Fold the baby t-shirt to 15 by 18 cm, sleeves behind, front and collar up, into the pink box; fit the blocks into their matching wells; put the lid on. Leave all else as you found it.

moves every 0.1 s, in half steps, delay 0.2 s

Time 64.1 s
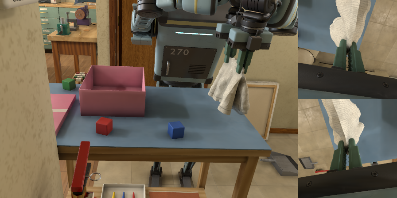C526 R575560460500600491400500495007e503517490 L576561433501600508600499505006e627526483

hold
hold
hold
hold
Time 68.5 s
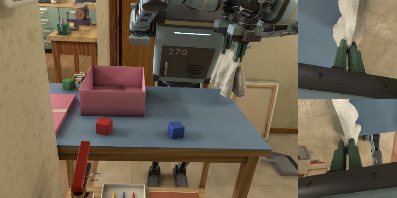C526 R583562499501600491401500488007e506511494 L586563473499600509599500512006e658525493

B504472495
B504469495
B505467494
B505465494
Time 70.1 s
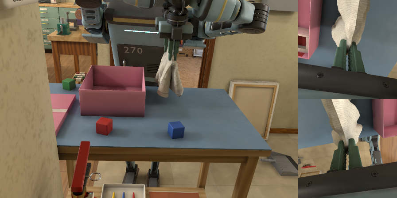C526 R523562494501600491400501495007e447511494 L524563467500600509600500505006e599525483

hold
hold
hold
hold
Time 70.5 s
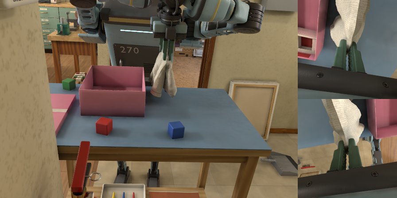C526 R519562494501600491400501495007e442511494 L520563467500600509600500505006e594525483

hold
hold
hold
hold
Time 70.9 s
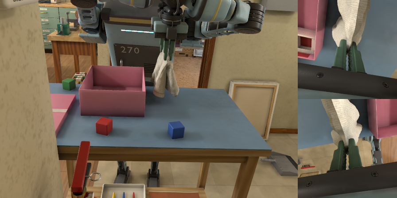C526 R519562494501600491400501495007e442511494 L521563467500600509600500505006e594525483

hold
hold
hold
R492500500 L492500500
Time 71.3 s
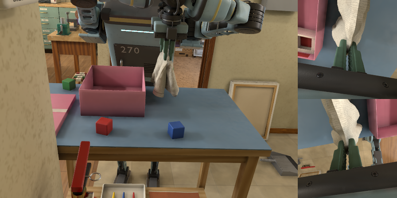C526 R519562494501600491400500495007e442511494 L521563467500600509600500505006e594525483

R482502500 L482502498
R474502499 L474502499
R474504499 L472504498
R471504500 L472504498
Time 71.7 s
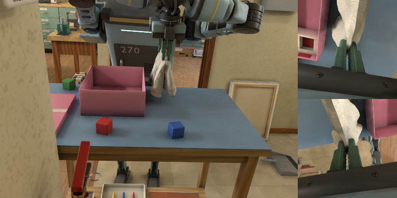C526 R517562494501600491400501495007e440511494 L518564467500600509600500505006e592525482

R469506500 L470506498
R465506499 L465506499
R464508499 L464508499
R464510499 L464510499e469496492
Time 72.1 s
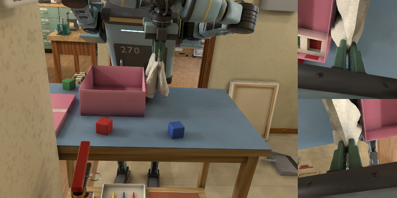C526 R511563493501600491400501495007e434512493 L513564467500600509600500505006e587525479

R464510499 L464512499e467498491
R462512498 L464512499e467500491
R462514498 L462514498e467504491
R462518498 L462518498e465506491
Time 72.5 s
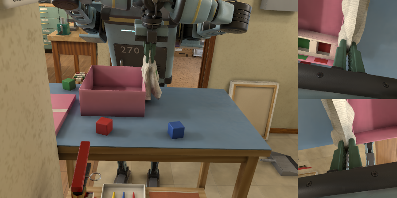C526 R502565493501600491400501495007e426513493 L504567466500600509600500505006e579525477

R462522498502500502500 L462522498e467510491
R462524498 L462524498e465506493
R462524498 L462526498
R464524499 L464524497
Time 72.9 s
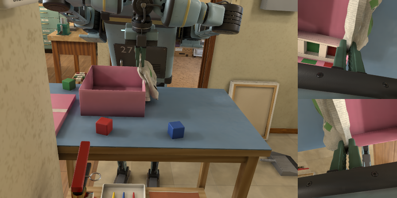C526 R494570493500600492400500495007e418516493 L495571466500600509600500505006e572526475

R465526499e462508506 L464526497
R467526499e466508507 L466526497
R467524499 L467524499
R470524498 L469524500
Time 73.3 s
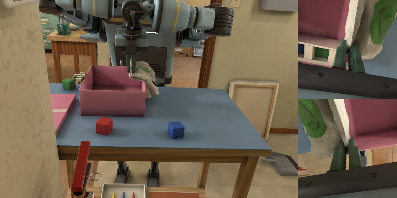C526 R486575492500600492400500495007e410519494 L487577465500600509600500505006e564528474

R472522498 L472522498
R474522499 L474522497
R476520499 L476522499
R478520499 L478520499
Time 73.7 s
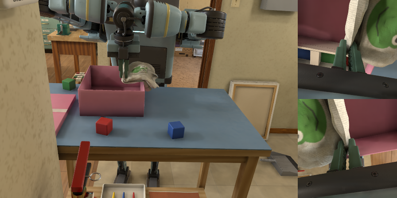C526 R480580492500600492400500495007e403522495 L481581465500600509600500505006e558531473

R480518500 L480518500
R482516500 L484516499
R486514499 L486514499
L492508498
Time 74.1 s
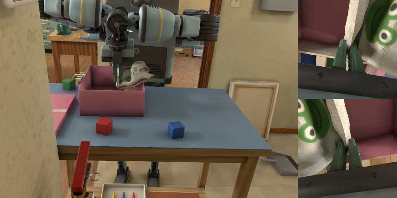C526 R475585492500600492400500495007e398525496 L476586465500600509600500505006e553534473

R498502500
L500500500
hold
hold
R494504499 L494504501
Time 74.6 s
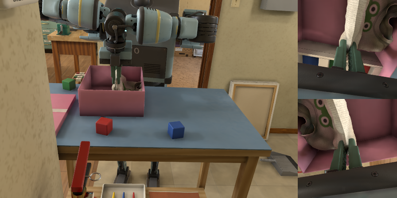C526 R473586492500600492400500495007e396526496 L474588465499600509600500505006e551535473

R490508500 L490508500
R484510501 L486510499e485498501
R482510498 L482512498
R480512500 L480512500
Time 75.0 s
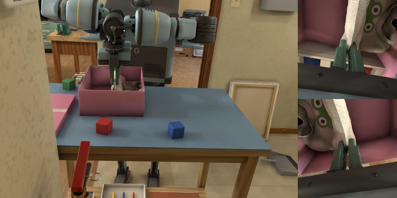C526 R471588492500600492400500495007e395527497 L473589465499600509600500505006e550536473

R480516500 L478516499
R478516499 L476516497
R476516499 L476516499
R474516499 L476516499
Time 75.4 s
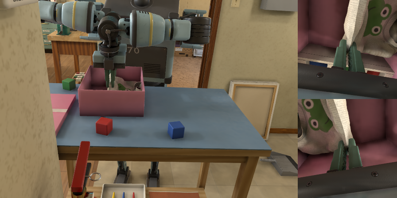C526 R467591491500600492400500495007e391529499 L468592465500600509600500505006e545536473

R474518499 L474518499
R474518499 L474518499
R476518499 L476518499
R478516499 L478516497
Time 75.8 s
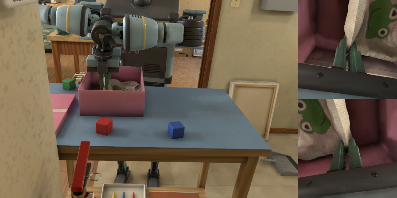C526 R461594491500600492400500495007e386532501 L463596464500600509600500505006e540539474

R480514500 L478516499
R480514498e479504514 L480514498
R482512498e483502513 L482512498
R484510499e485504511 L484510499
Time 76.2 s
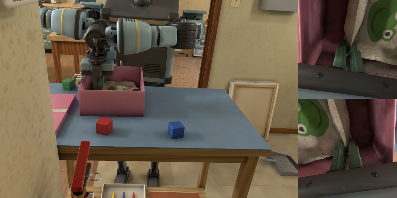C526 R456598491500600492400499495007e381535504 L458599464500600509600500505006e534542475

R488510500500500500500 L487510501
R492504498 L492504498
hold
L500500500
